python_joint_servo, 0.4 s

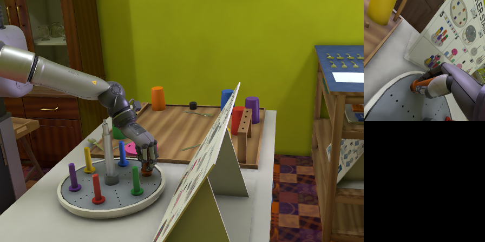R joints 110 42 47 84 -114 -50 82, 617 -249 853, 0 -1 -100, 90 -44 1, 9, tips 12 29 105, 18 50 106, 2 51 106, -8 34 55. Torso joints 723. Base. Camera 944 -1129 1336, -23 90 -37, 97 23 -4
arm.servo_j([1.914, 0.738, 0.821, 1.475, -1.983, -0.880, 1.436])
arm.gripper.move(0.009)
arm.move_thumb(0.012, 0.029, 0.105)
arm.move_index(0.018, 0.050, 0.106)
arm.move_middle(0.002, 0.051, 0.106)
arm.move_ring(-0.008, 0.034, 0.055)
torso.move(0.723)
base.move(0.000, 0.000, 0.000)

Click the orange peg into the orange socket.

arm.servo_j([1.857, 0.719, 0.807, 1.438, -2.006, -0.830, 1.469])
arm.gripper.move(0.000)
arm.move_thumb(0.012, 0.031, 0.103)
arm.move_index(0.018, 0.044, 0.104)
arm.move_middle(0.004, 0.046, 0.104)
